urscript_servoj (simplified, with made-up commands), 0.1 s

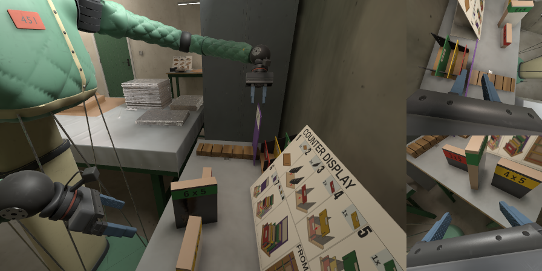R joints -33 27 -5 138 -146 57 -30, 415 -204 108, 54 45 -71, 72 -68 12, 110. L joints 64 62 -75 99 -75 65 -61, 759 330 266, 0 -54 -84, -100 -1 0, 34. Torso joints 928. Base. Camera 696 -494 500, -20 88 -44, 98 20 -4
right: servoj([-0.5835, 0.4634, -0.0789, 2.4172, -2.5551, 0.9950, -0.5157])
right: rq_move(0)
left: servoj([1.1169, 1.0804, -1.3169, 1.7232, -1.3021, 1.1373, -1.0720])
left: rq_move(176)
set_torso([0.928])
set_base([0.000, 0.000, 0.0000])

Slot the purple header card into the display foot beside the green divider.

left: servoj([1.1010, 1.0622, -1.3240, 1.7199, -1.3203, 1.1164, -1.0642])
set_base([0.000, 0.000, 0.0003])
